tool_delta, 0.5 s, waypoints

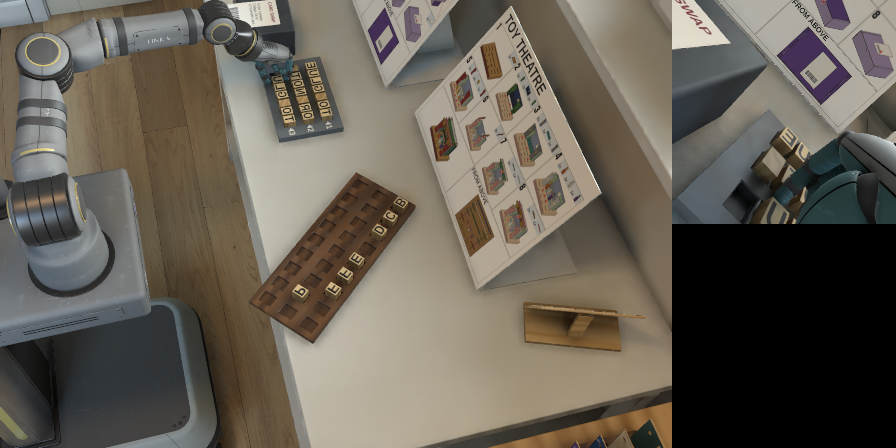R -84 1225 1150, 2 100 1, 97 -2 25, 14, tips 12 21 104, 12 59 105, 6 36 59. Base. Camera 1255, 3 84 54, 100 -3 0

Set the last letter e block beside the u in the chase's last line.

R498500486500500500501t500499500i500499500m500500502 B500500500
